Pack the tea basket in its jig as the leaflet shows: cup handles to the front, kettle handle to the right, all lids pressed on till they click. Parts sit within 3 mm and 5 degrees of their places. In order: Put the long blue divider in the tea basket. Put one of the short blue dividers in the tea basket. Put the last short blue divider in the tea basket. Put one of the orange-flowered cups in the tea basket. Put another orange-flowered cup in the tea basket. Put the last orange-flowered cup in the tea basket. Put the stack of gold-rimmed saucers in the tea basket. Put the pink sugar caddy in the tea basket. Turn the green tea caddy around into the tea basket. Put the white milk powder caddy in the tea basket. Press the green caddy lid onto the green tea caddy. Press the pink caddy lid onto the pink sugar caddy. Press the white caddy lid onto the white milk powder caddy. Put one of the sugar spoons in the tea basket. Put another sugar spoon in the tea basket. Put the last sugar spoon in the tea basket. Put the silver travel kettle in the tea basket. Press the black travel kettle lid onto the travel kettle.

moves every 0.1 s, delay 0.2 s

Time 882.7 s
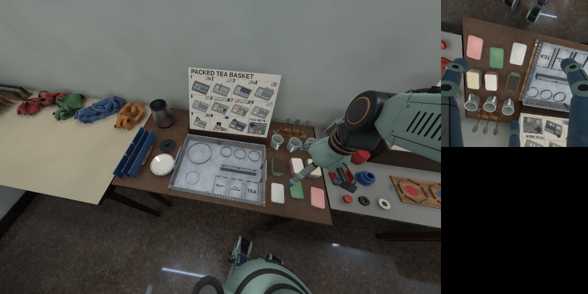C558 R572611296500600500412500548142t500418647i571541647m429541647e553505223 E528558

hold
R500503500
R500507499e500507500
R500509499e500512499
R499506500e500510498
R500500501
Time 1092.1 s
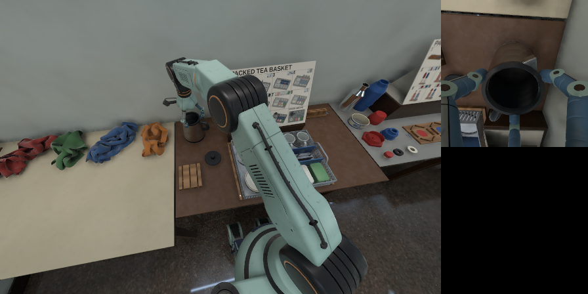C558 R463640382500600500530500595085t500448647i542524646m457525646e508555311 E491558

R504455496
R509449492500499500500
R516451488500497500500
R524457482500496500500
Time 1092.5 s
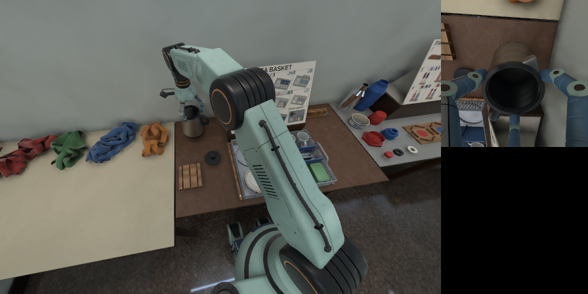C558 R465624381500600500530500595085t500448647i542524646m457525646e511547308 E491558

R533465476499495500500
R538477471499494499500i457477482
R540488469500493499500
R543495469499492499500
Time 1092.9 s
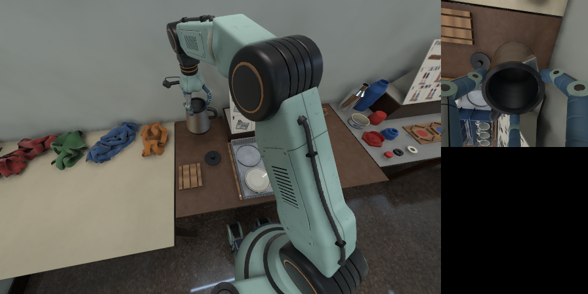C558 R478609371500600500522500597085t500448647i542524646m457525646e522529297 E491558

R545497469499492499500
R546498472499492499500
R547499475499492499500
R549499479499492499500
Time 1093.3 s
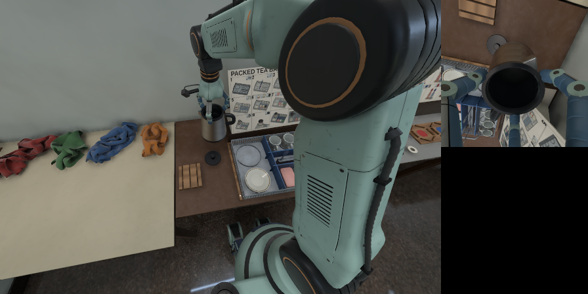C558 R498608357500600501510499599085t500448647i542524646m457525646e534516283 E491558

R551498483500491499500
R552501486500490499500i457478482
R552505489499490499500
R547515492499491499500
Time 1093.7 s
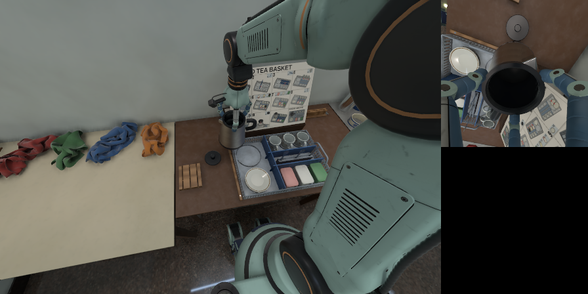C558 R519608349500600501497499600085t500448647i542524646m457525646e543510273 E491558

R538529495499493499500
R528540497500495499500
R517545498500497499500
R508540499
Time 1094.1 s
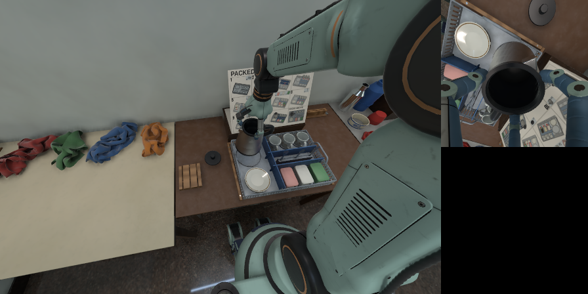C558 R536620346500600500486500599085t500448647i542524646m456525646e546510273 E491558

R502529500
R500517500
hold
hold
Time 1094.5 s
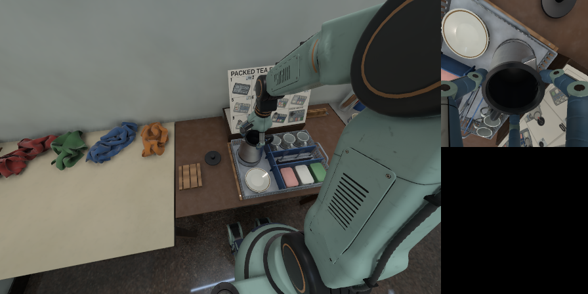C558 R539634345500600500485500599085t500448647i542524646m456525646e546513281 E491558

hold
R500499500
hold
R499502500
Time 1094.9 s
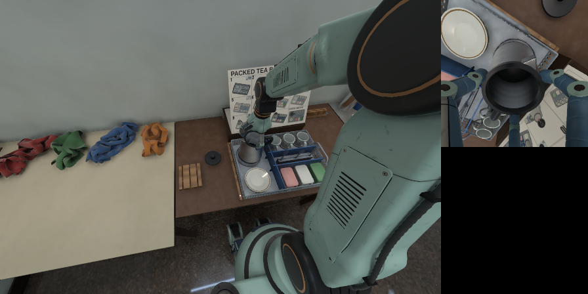C558 R539634346501600500485500599085t500448647i542524646m456525646e545513281 E491558

R499506500501501500500
R499509500
R499509499
R500507500
